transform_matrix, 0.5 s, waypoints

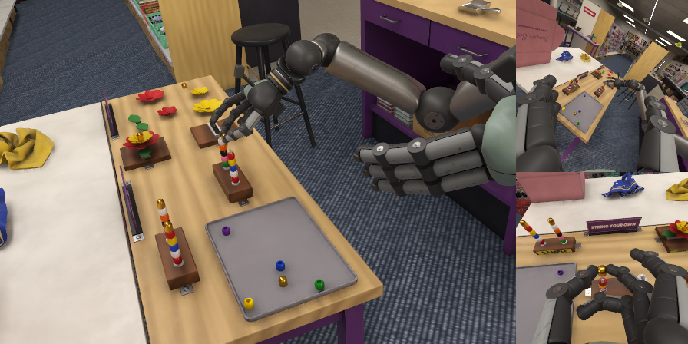R 783 -333 165, 77 30 -57, 38 -92 3, 11, tips 0 -15 145, 23 49 147, 0 14 148, -23 -22 98. L 475 172 433, 70 -70 -15, -60 -69 41, 126, tips 0 76 145, 23 -74 147, 0 -74 147, -23 -74 147. Base. Camera 571 630 668, 14 -84 -53, -99 -8 -12
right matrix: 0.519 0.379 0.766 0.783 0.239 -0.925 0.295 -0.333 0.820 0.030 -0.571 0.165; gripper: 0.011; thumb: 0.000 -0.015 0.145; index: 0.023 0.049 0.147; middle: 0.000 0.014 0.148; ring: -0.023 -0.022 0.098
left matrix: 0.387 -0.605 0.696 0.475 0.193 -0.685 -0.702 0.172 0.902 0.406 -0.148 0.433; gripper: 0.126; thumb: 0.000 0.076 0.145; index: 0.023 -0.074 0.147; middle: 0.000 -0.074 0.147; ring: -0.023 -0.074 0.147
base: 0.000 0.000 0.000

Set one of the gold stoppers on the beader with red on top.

right matrix: 0.520 0.378 0.766 0.779 0.239 -0.925 0.294 -0.333 0.820 0.031 -0.571 0.151; gripper: 0.000; thumb: 0.000 -0.010 0.144; middle: 0.000 0.008 0.146
left matrix: 0.386 -0.605 0.696 0.475 0.193 -0.685 -0.702 0.172 0.902 0.405 -0.148 0.433
